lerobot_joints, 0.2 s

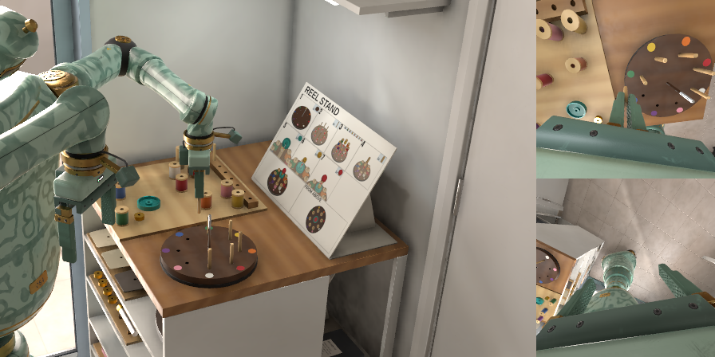R joints 130 42 -93 114 -101 121 -149, 375 -167 366, 0 0 -100, 0 -100 0, 110. L joints 102 98 -106 129 112 -99 85, 303 435 121, 1 1 -100, 40 -91 -1, 7. Torso joints 352. Base. Camera 980 -1145 1086, -27 84 -47, 94 33 5
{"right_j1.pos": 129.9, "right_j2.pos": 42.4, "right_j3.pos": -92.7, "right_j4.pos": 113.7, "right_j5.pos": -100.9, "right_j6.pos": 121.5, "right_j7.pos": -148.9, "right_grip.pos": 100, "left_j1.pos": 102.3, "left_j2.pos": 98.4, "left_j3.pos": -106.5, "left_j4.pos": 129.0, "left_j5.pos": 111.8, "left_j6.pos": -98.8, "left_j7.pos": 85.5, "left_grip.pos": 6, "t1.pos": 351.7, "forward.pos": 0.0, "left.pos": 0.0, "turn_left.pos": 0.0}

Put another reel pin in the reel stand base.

{"right_j1.pos": 129.9, "right_j2.pos": 42.5, "right_j3.pos": -92.7, "right_j4.pos": 113.7, "right_j5.pos": -100.8, "right_j6.pos": 121.5, "right_j7.pos": -148.9, "right_grip.pos": 100, "left_j1.pos": 99.9, "left_j2.pos": 89.7, "left_j3.pos": -105.5, "left_j4.pos": 132.8, "left_j5.pos": 111.3, "left_j6.pos": -97.6, "left_j7.pos": 100.9, "left_grip.pos": 0, "t1.pos": 351.7, "forward.pos": 0.0, "left.pos": 0.0, "turn_left.pos": 0.0}
